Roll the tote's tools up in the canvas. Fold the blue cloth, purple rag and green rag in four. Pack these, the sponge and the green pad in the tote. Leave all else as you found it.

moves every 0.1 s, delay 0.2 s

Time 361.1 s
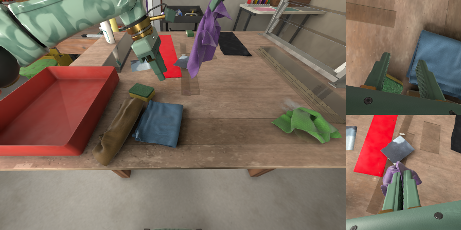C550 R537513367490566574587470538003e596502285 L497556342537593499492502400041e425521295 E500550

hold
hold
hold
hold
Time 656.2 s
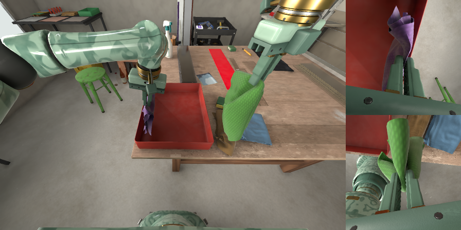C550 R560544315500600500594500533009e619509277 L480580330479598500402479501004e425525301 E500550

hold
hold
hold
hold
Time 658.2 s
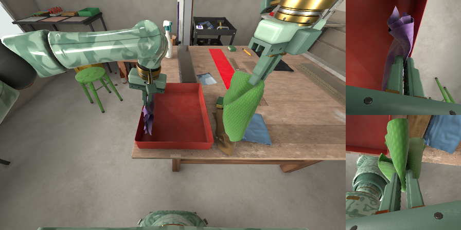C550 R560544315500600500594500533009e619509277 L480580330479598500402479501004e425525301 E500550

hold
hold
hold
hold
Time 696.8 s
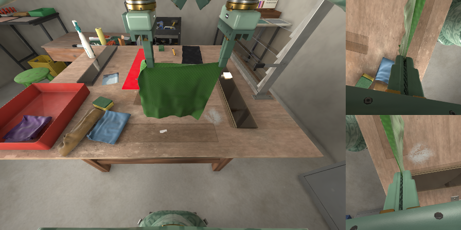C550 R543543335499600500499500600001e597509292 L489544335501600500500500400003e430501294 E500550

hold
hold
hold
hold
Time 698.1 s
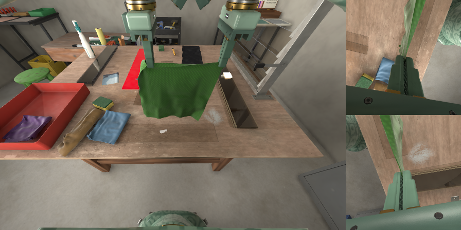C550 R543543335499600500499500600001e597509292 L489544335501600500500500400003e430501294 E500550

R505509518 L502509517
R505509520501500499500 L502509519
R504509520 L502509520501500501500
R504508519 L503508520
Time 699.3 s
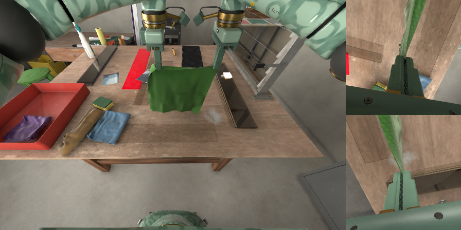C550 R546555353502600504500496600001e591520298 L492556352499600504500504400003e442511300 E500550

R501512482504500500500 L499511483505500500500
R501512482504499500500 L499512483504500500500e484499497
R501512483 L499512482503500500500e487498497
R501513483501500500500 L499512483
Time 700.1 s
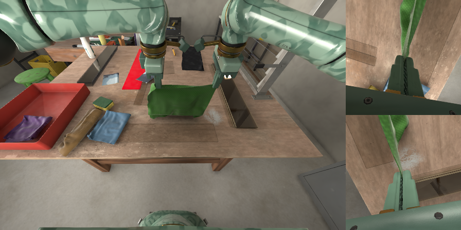C550 R546568340501599515500485599001e605529293 L492568339499599515500515401003e428513298 E500550

R501514483 L499514484
R501514484 L499514484
R501514483 L498514483
R501514483499500499500 L498515483499500500500
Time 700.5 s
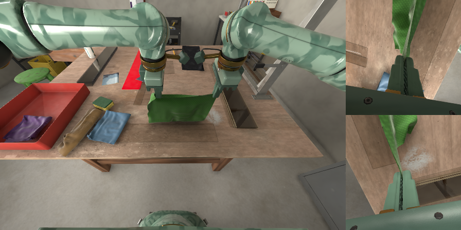C550 R546572334501599515500485599001e608532292 L492573333499599515500515401003e426514298 E500550

R502515483498500499500 L499515484498500500500
R502516484497500499500 L499515484497500501500
R502516484497500500500 L499515484497500501500
R501515484497501500500 L498516484497500501500
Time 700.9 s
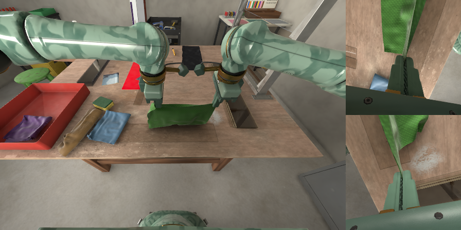C550 R546579326501599513499487599001e611535290 L492580325500599513500513401003e424517298 E500550

R501515483497501499500 L498516484497500500500
R502515484497500499500 L498516484497500500500
R502515484497500499500 L498515485497500501500
R502513487497500499500 L499513487497500501500
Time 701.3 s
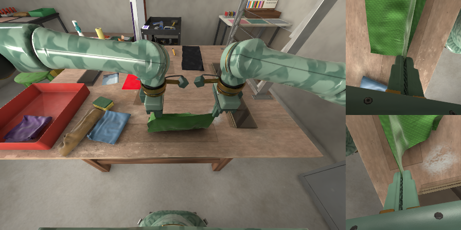C550 R546585321501600510500490600001e612538289 L492586319499600509500509400003e423519299 E500550

R502509491498500499500 L499509490
R501505495 L498505495
hold
hold
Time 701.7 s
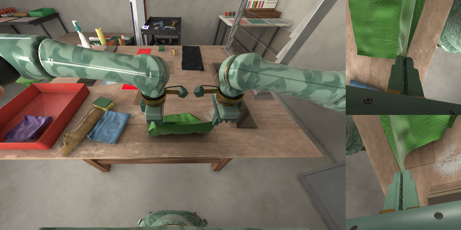C550 R546590315501600506500494600001e614540288 L492591314500600506499506400003e423522299 E500550

R502500500
hold
R501501503499500499500 L498501502499499501500
R500503507498499499500 L498503505498499501500
R499505511497499500500 L498505508498499501500
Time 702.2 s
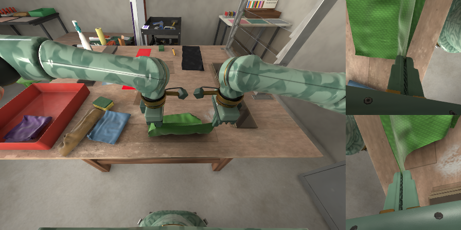C550 R546591315501600506500494600001e614540288 L492592314500600506499506400003e422522299 E500550

R499506514497499500500 L498507510497499500500
R498506515497499499500 L498507511497498500500
R498506516497499499500 L498507511497498500500
R497507516497499500500 L499507511497498501500
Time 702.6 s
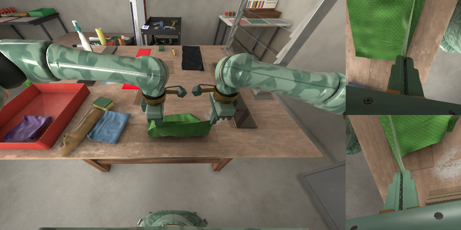C550 R545593320501600502499498600001e611542289 L491594317500600502501502400003e423524300 E500550

R497507515497498500500 L500507511497499501500
R497506515497498500500 L499507511497499500500
R497506516497499500500 L499507510497498499500
R496506515497499500500 L499506510497498500500
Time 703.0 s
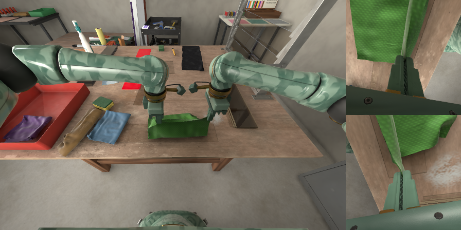C550 R544596326501600497496503600001e607544292 L491597322499600497503497400003e424527301 E500550

R497507515497498500500 L499507510497498500500
R498508514497498500500 L499508510496499500500
R497508513496499500500 L499508510496498499500
R497508513496499500500 L499509509496498499500
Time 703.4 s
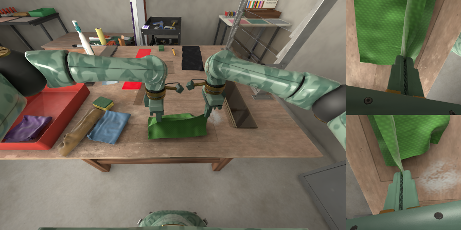C550 R543599333501600492494508599001e602546295 L490600326500600492506492400003e426530301 E500550

R498509513496498500500 L498509509496498500500
R498510513496498500500 L499509509495498500500
R498510512496498499500 L499509509495498500500
R498510512496498499500 L498509510496498499500
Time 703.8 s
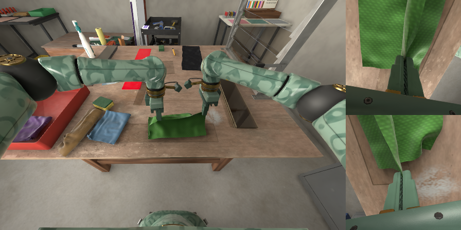C550 R542603339501599484492516598001e594548298 L490605331501599485509485402003e430535302 E500550

R498509513496498499500 L498509509496498499500
R498509513496499500500 L499509509495499500500
R498510513496499500500 L499509509495499500500
R498510513497498499500 L499510508497498500500
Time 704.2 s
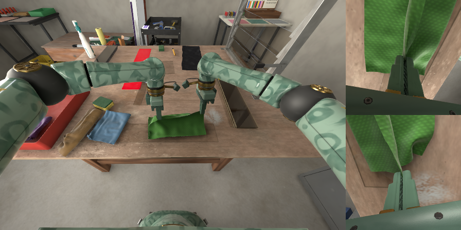C550 R541607344503598478490522597001e587550300 L489608335502598479511479403003e432538303 E500550

R497511512498498499500 L498510509498498500500
R497511512499498500500 L498511509499498500500
R498512512500498500500 L498511509
R498512513 L499511509500498500500
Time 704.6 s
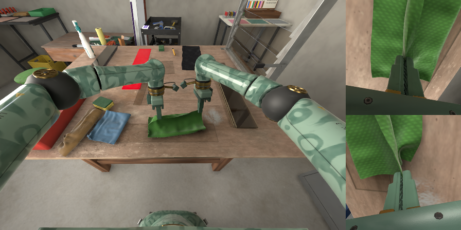C550 R541611349504596474488527596001e577552301 L489612339502597474513474404003e437542303 E500550

R498511512501498500500 L499511509
R498509510 L499509508
R499507507 L499507505501499500500
hold
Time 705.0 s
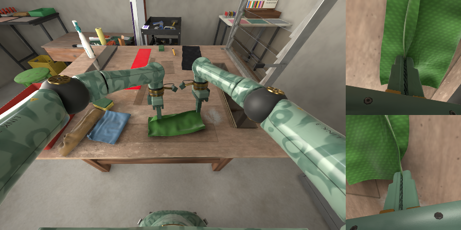C550 R540616354504596473485527595001e565553302 L488617342503596474515473405003e441546303 E500550

hold
hold
R500500500
hold
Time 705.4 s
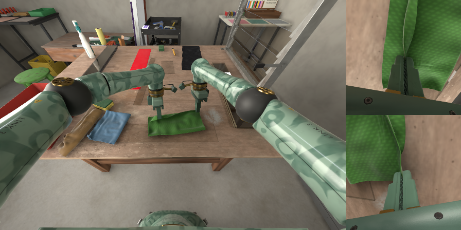C550 R540618355504596474485526595001e559553302 L488619343503597475516474405003e442547303 E500550

hold
hold
R500499500501500500510 L500499501500500500510
R500499501503500500512 L499499503500500500511
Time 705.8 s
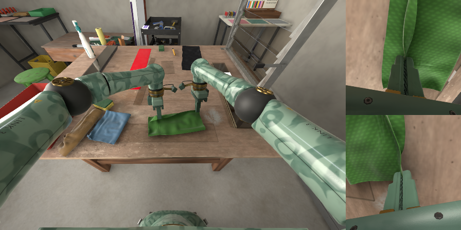C550 R539618356504596474485526595001e558553301 L488619343503597475516474405003e442547303 E500550

R500499501503499500500 L500499503
R500499501503499501506 L500499503500500500507
R499498502503500501500 L499499503
R500498502504500501500 L498499503
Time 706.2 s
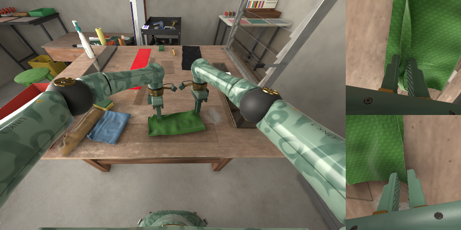C550 R539618356504597478484522596019e563554302 L488618345503597474516474405021e443548303 E500550

R499496502504500501500 L496499504502500500500
R500494502504500501500 L494499505504500500500
R499491503505500501500 L489498507506500500500
R499488503507500501503 L486498510508500501500
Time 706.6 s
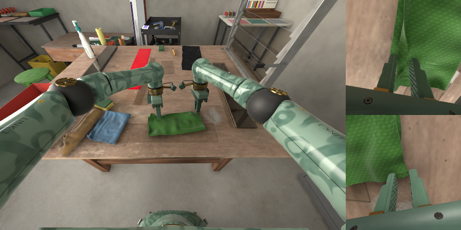C550 R539617357503599483484517597019e569554302 L486618347503597477516477404021e442548303 E500550

R500486501507500501500 L484496511509500501500
R502486499507500501503 L485494511510500501500
R502486497506500501500 L485492511510500501500e481488499
R503485496506501501500 L486491509509501502500
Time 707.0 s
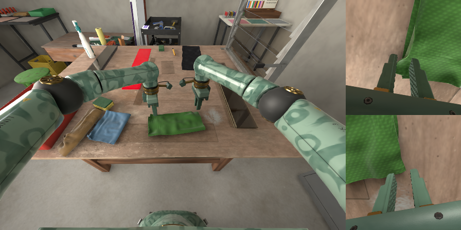C550 R539612358502600492484508598024e575553301 L481617351502599487516487402021e437546303 E500550

R505485494504503501500 L487489505507504501500
R506486491502504501504 L488487501505507500504
R507488489501506501500 L490485497502509500500
R507490488500507500500 L491485494500510500503
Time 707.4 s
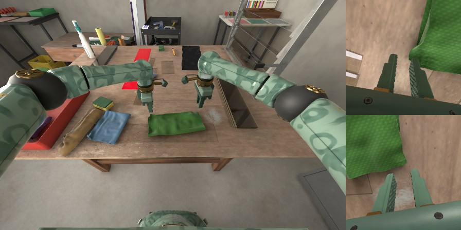C550 R541606357501600500487500599028e584551300 L475614354501600499512499401021e429542302 E500550

R508490488499507500500 L492484492500511500500
R508490488499507500503 L492484492500511500500
R508490488500507500500 L492485492500511500500
R508490488500507500500 L492485492500511500505
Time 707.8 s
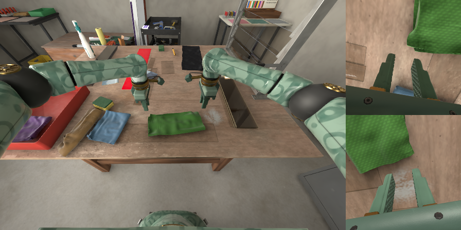C550 R544602352500600500496500600031e592548298 L471607351501600500497500400027e423538301 E500550

R508490488500507500500 L492485492500511501500
R507490488499507500503 L492485491500511501500
R507490488499507500500 L493485491499511500500
R508490489500507500500 L493485492499511500503
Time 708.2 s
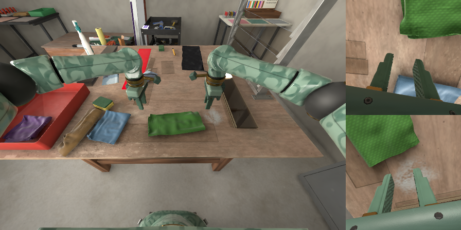C550 R547598347500600501506499600034e598545296 L468601348500600500481500402032e418535299 E500550

R506492490500506500500 L494487494500509500500
R504494493499505500500 L496491495500506500500
R502497496 L497495497500503500500
hold
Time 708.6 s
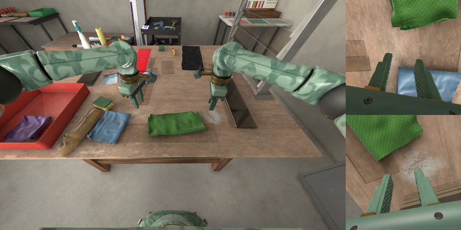C550 R550594343500600500516500599034e603542294 L465595345500600500467500406035e413532297 E500550

hold
hold
L501501498500504500500
L503502497500508500500
L504503495500512500500
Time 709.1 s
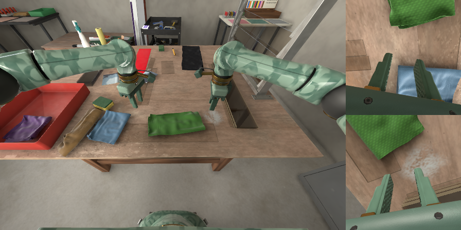C550 R550594342500600500517500599034e604542294 L465595345500600500466500406035e412532296 E500550

L505504494501516499500
L505505493501518499500
L505505493500518499503
L506505493500517499500
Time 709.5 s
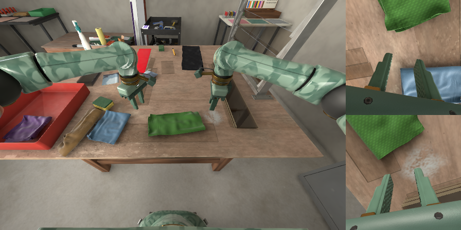C550 R550594343500600500517500599034e603542294 L466596343501600500451500413035e412534296 E500550

L506505493501517499500
L505505493501517499500
L505505493501518499500
L505505493501518500500
